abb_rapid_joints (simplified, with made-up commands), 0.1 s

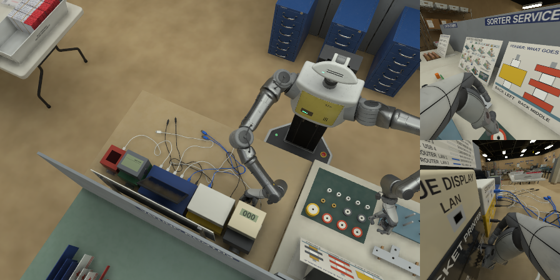R joints 85 28 -97 79 -129 96 3, 702 -134 39, 62 -5 -78, -8 -100 0, 0, tips 18 39 122, 19 63 123, 7 49 67, -11 46 60. L joints 116 104 -123 121 -126 54 -55, 559 459 222, 46 -27 -85, -50 -87 0, 12, tips 16 -31 122, 18 -71 123, 7 -47 80, -11 -43 71. Torso joints 683. Base. Camera 1136 -30 1838, -36 -24 -90, -46 89 -5
T_ROB_R: MoveAbsJ [85.1,27.7,-97.3,78.8,-128.5,96.5,2.6], v10, fine, tool0;
T_ROB_R: g_MoveTo 0.4;
T_ROB_R: Set_thumb [17.8,39.4,122.2];
T_ROB_R: Set_index [18.9,62.9,123.3];
T_ROB_R: Set_middle [7.1,49.0,67.2];
T_ROB_R: Set_ring [-11.4,46.5,60.2];
T_ROB_L: MoveAbsJ [116.1,104.3,-122.8,121.2,-126.5,54.4,-55.2], v10, fine, tool0;
T_ROB_L: g_MoveTo 11.8;
T_ROB_L: Set_thumb [16.5,-31.2,122.4];
T_ROB_L: Set_index [17.8,-71.2,123.2];
T_ROB_L: Set_middle [6.9,-47.2,79.9];
T_ROB_L: Set_ring [-10.7,-43.5,70.9];
Set_torso [683.2];
Set_base [0.0,0.0,0.0];

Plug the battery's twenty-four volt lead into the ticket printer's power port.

T_ROB_R: MoveAbsJ [85.2,27.8,-97.3,79.0,-128.4,96.6,2.7], v10, fine, tool0;
T_ROB_R: g_MoveTo 3.7;
T_ROB_R: Set_thumb [17.8,36.4,122.2];
T_ROB_R: Set_index [18.9,65.9,123.3];
T_ROB_R: Set_middle [7.1,49.0,67.3];
T_ROB_R: Set_ring [-11.4,46.4,60.3];
T_ROB_L: MoveAbsJ [116.2,104.4,-122.8,121.3,-126.5,54.4,-55.3], v10, fine, tool0;
T_ROB_L: g_MoveTo 11.6;
T_ROB_L: Set_thumb [16.7,-31.2,122.5];
T_ROB_L: Set_index [17.8,-71.0,123.1];
T_ROB_L: Set_middle [6.9,-47.4,80.2];
T_ROB_L: Set_ring [-11.3,-43.1,70.9];
Set_base [-0.1,0.0,0.0];
